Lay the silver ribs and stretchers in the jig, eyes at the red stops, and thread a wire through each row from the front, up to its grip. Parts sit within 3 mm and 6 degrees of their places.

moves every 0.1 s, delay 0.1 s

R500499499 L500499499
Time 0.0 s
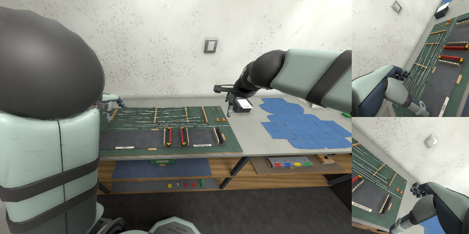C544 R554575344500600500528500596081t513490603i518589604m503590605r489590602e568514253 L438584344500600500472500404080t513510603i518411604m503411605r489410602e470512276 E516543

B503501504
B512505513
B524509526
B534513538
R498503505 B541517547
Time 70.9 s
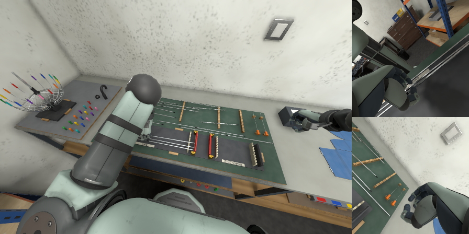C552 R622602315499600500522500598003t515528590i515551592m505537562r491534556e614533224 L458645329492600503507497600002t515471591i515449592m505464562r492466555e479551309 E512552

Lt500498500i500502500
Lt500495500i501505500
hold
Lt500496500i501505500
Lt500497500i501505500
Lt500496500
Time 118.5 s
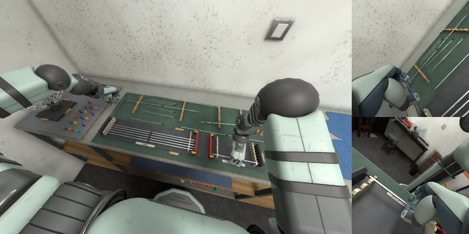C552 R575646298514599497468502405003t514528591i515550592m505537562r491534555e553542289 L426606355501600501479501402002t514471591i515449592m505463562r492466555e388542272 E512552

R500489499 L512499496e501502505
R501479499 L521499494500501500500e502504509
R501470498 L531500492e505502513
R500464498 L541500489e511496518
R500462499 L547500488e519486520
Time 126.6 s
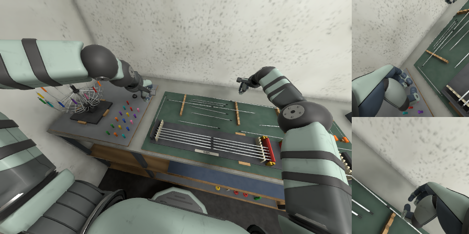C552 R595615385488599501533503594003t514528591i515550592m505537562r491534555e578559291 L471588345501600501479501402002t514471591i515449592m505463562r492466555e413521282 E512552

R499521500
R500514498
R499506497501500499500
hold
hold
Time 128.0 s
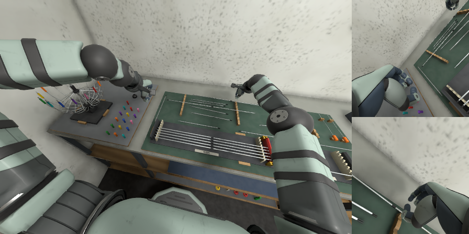C552 R594625387490599502538502592003t514528591i515550592m505537562r491534555e575565293 L471588345501600501479501402002t514471591i515449592m505463562r492466555e412521282 E512552

R499503497
R499506496
R499511495
R498515495
R498516496
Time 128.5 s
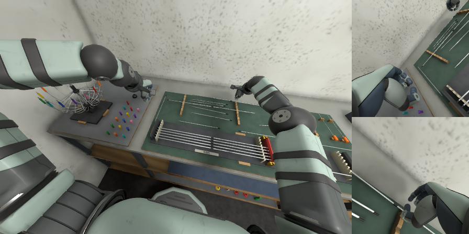C552 R594627386490599502539502592003t514528591i515550592m505537562r491534555e577565292 L471588345501600501479501402002t514471591i515449592m505463562r492466555e412521282 E512552

R499512497
R500509498
R500506498
R500503498
hold
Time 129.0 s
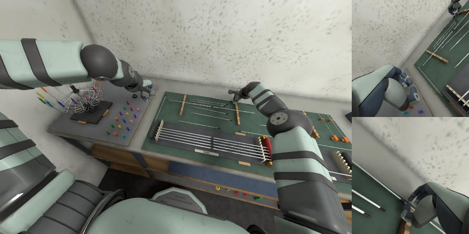C552 R594634385490599502538502592003t514528591i515550592m505537562r491534555e577568292 L471588345501600501479501402002t514471591i515449592m505463562r492466555e412521282 E512552

hold
Rt500502500i500498500
Rt500505500i500495500
hold
Rt500504500i500495500
Rt500503500i501495499
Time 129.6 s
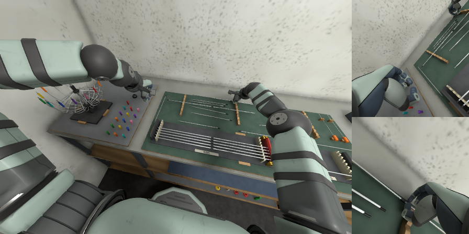C552 R594635385490599502538502592000t514531591i515548592m505537562r491534555e577568292 L471588345501600501479501402002t514471591i515449592m505463562r492466555e412521282 E512552

Rt500504500
Rt500500499i500499499
Rt500501498i500498498m500500499r500500499
Rt501502498i501497498m500500498r500500498
Rm500500497
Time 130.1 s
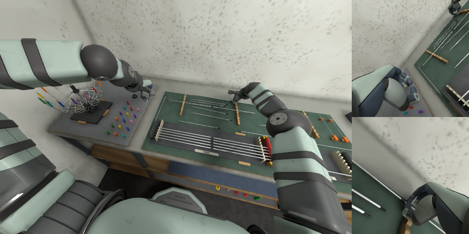C552 R594635385490599502538502592000t514533591i516545592m505537562r491534555e577568292 L471588345501600501479501402002t514471591i515449592m505463562r492466555e412521282 E512552

Rr500500498
hold
R500496499
R500492500501501500500
R500489500502501500500
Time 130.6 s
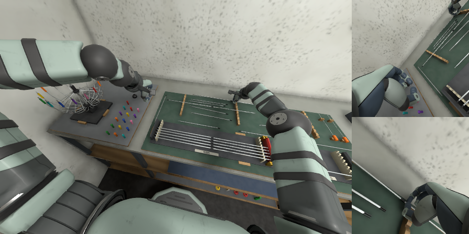C552 R594634386490599502538502592000t515533591i517544592m505537559r491534553e577568292 L471588345501600501479501402002t514471591i515449592m505463562r492466555e412521282 E512552

R500486499504500499500
R501480500506500499500
R500474498508500499500
R494471492509498499500
R486470484508495500500
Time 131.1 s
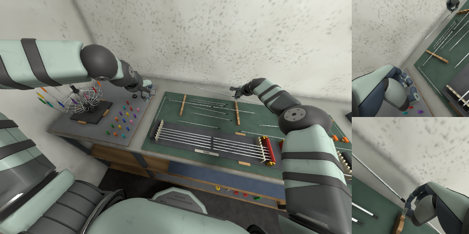C552 R594625387491599511539493592000t515533591i517544592m505537559r491534552e581560289 L471588345501600501479501402002t514471591i515449592m505463562r492466555e412521281 E512552

R479477473505492500500e525470475
R473486464502490500500e524475474
R470491461500488500500e520478475
R469491461499488501500
R470491461499488501500
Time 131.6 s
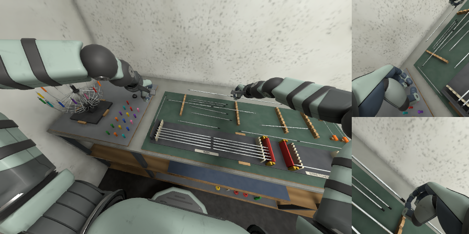C552 R583615373490598518524485596000t515533591i517544592m505537559r491534552e594543276 L471588345501600501479501402002t514471591i515449592m505463562r492466555e412521282 E512552

R471492461499487500500
R473493464499486500500
R476493468500483500500
R482496476500479501500
R487498484500475501500
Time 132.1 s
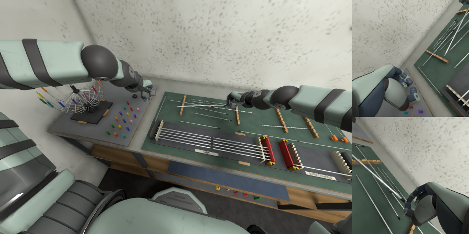C552 R568611353486598514499485599000t515533591i517544592m505537559r491534552e601535263 L471588345501600501479501402002t514471591i515449592m505463562r492466555e412521282 E512552

R491500488500473500500
R492501489500472500500
R491500489500471500500e504511504
R491500489500471500500
R491500489500471500500
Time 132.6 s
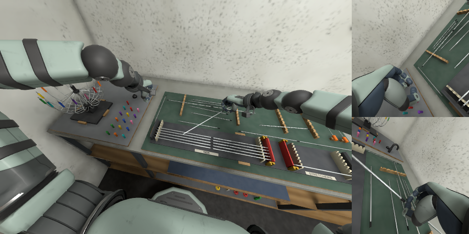C552 R561611346480598505450486585000t515533591i517544592m505537559r491534552e606539261 L471588345501600501479501402002t514471591i515449592m505463562r492466555e412521282 E512552

R491500489500471500500
R491500489500472500500
R491501488500472500500
R491500488500471500500
R491500488499471500500
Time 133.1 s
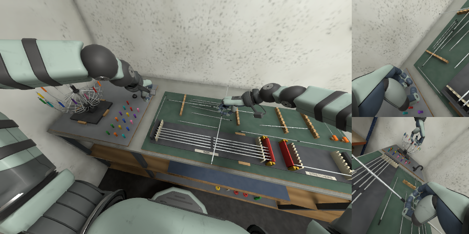C552 R557611340480598494413485546000t515533591i517544592m505537559r491534552e602541267 L471588345501600501479501402002t514471591i515449592m505463562r492466555e412521282 E512552

R491501489499472500500
R491500489500472500500
R491500488500472500500
R491500488500472500500
R491500488500471500500
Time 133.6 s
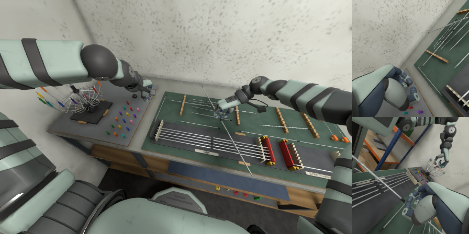C552 R552611334486598484401485494000t515533591i517544592m505537559r491534552e593543277 L471588345501600501479501402002t514471591i515449592m505463562r492466555e412521282 E512552

R491501488500471500500
R491501488500472500500
R491500488500472500500
R491500487500472500500
R491500488500474500500
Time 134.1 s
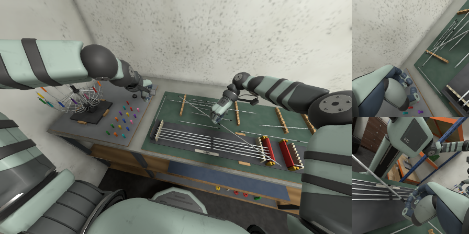C552 R547612328495598480416485447000t515533591i517544592m505537559r491534552e581545285 L471588345501600501479501402002t514471591i515449592m505463562r492466555e412521282 E512552

R492500490500477500500
R494500490500479500500
R495500491500482500500
R495500492500485500500
R496500494500488500500e485497502
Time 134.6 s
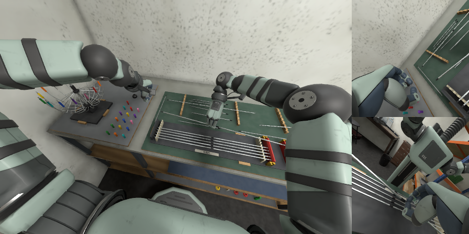C552 R543612323505598480449485415000t515533591i517544592m505537559r491534552e569544288 L471588345501600501479501402002t514471591i515449592m505463562r492466555e413521282 E512552

R498500495500490500500
R499499496500494500500
R499499497501497500500
hold
R500500499500499500500
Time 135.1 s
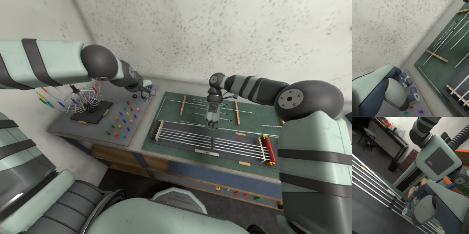C552 R542612321509598481466485407000t515533591i517544592m505537559r491534552e564542289 L471588345501600501479501402002t514471591i515449592m505463562r492466555e413521282 E512552

hold
hold
R501499498
hold
R501501499
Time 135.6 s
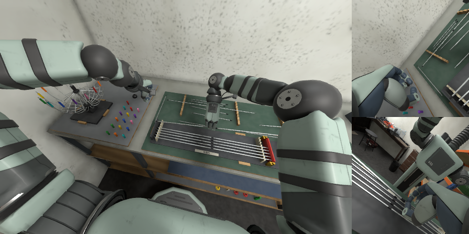C552 R541612321509598481467485407000t515533591i517544592m505537559r491534552e563542289 L471588345501600501479501402002t514471591i515449592m505463562r492466555e413521282 E512552

R501505499501500501500
R501511499501501502500
R501517499501501503500
R502520500502500504500
R502521500502500505500
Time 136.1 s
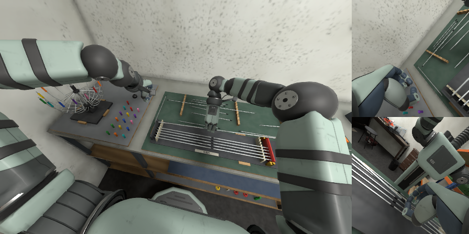C552 R542617321506598482466485407000t515533591i517544592m505537559r491534552e564544290 L471588345501600501479501402002t514471591i515449592m505463562r492466555e413521282 E512552

R501518499501500504500
R502512499501500503500
R501506499
hold
hold
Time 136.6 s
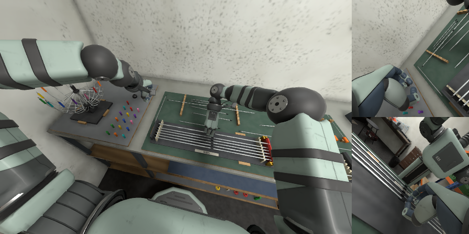C552 R542625321500599484467485407000t515533591i517544592m505537559r491534552e564548291 L471588345501600501479501402002t514471591i515449592m505463562r492466555e413521282 E512552

R501500499
hold
hold
R500502499
R500504499
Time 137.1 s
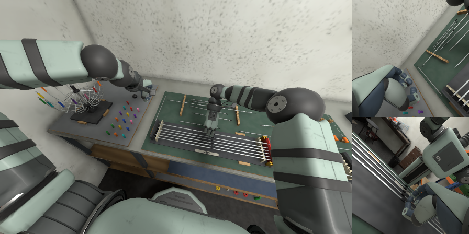C552 R542626321500599485467485407000t515533591i517544592m505537559r491534552e564549291 L471588345501600501479501402002t514471591i515449592m505463562r492466555e413521282 E512552

R501505499
R501505499
R500504499
R500503499
hold
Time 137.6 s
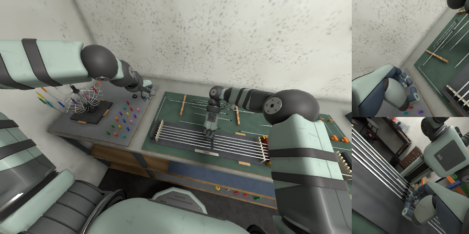C552 R542628321500599484467485407000t515533591i517544592m505537559r491534552e564550292 L471588345501600501479501402002t514471591i515449592m505463562r492466555e413521282 E512552

Rt501501500i500499500
Rt500500501i500499500
Rt500499500i500501500
hold
Rt500498500i500502500
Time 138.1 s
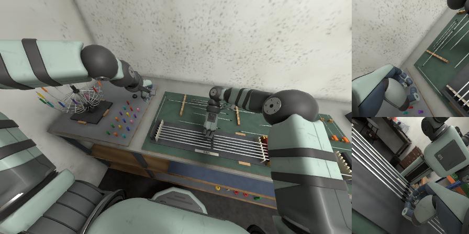C552 R542629322500599485467485407000t515533591i517545592m505537559r491534552e564551292 L471588345501600501479501402002t514471591i515449592m505463562r492466555e413521282 E512552

Rt500496500i499505500m500500501r500500501
Ri499505500m500500502r500500502
hold
Ri499502500m500500502r500500502
hold
hold
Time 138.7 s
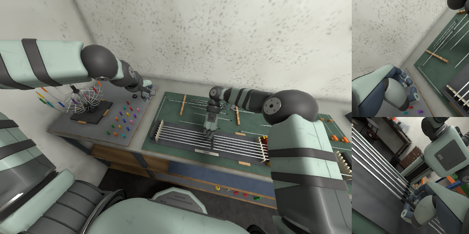C552 R542629321500599484467485407002t515529591i516550592m505537561r491534554e564551292 L471588345501600501479501402002t514471591i515449592m505463562r492466555e413521282 E512552

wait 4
R501500500
hold
hold
hold
R501494498
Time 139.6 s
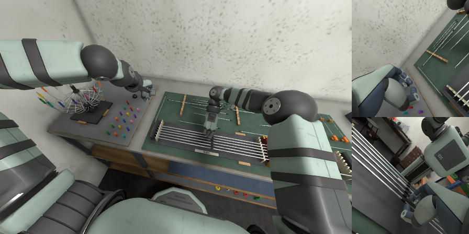C552 R542629322500599484467485407003t515528591i515551592m505537562r491534555e564551292 L471588345501600501479501402002t514471591i515449592m505463562r492466555e413521282 E512552

R501488499
R500480500500502500500
R501474502501506500500
R502478508501516499500
R503486514501527499500
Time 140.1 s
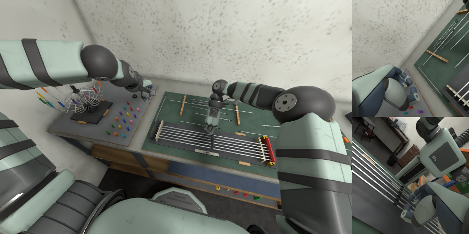C552 R542620323499599486460486409003t515528591i515551592m505537562r491534555e567547290 L471588345501600501479501402002t514471591i515449592m505463562r492466555e413521282 E512552

R504494519501534498500
R505498521500538498500
R504499522500540498500
R504499522501541498500
R504499521501540497500
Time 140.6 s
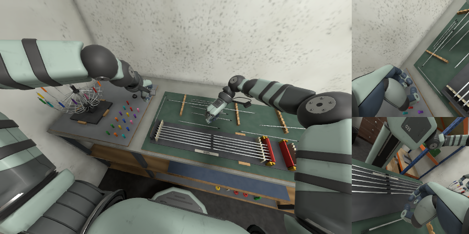C552 R544618333494599488415489449003t515528591i515551592m505537562r491534555e580548286 L471588345501600501479501402002t514471591i515449592m505463562r492466555e412521282 E512552

R504499521500540497500
R504499522499540498500
R504499523499540498500
R504499522499541498500e511496491
R503499522499541498500
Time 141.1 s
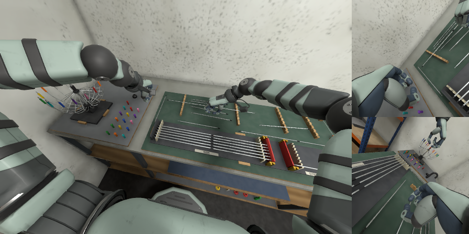C552 R546618346492599492403494524003t515528591i515551592m505537562r491534555e588544280 L471588345501600501479501402002t514471591i515449592m505463562r492466555e412521282 E512552

R504499522499540499500
R504499523499540499500
R504499523498540499500
R503499522498540499500
R504499522498540500500
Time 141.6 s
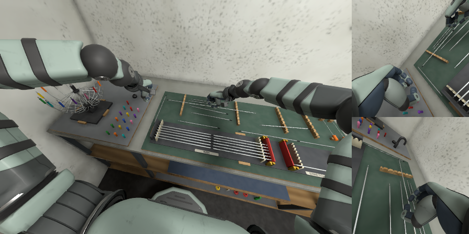C552 R549617361489599496455499589003t515528591i515551592m505537562r491534555e588540278 L471588345501600501479501402002t514471591i515449592m505463562r492466555e412521282 E512552

R504499522498540500500
R504501521498537500500
R503502518499532501500e473510517
R502507513499525501500e479513514
R502511509500518500500
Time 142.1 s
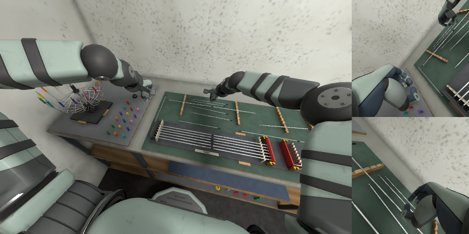C552 R551618372487599500521502598003t515528591i515551592m505537562r491534555e575541285 L471588345501600501479501402002t514471591i515449592m505463562r492466555e413521282 E512552

R502512504500509500500
R501511500
hold
hold
hold
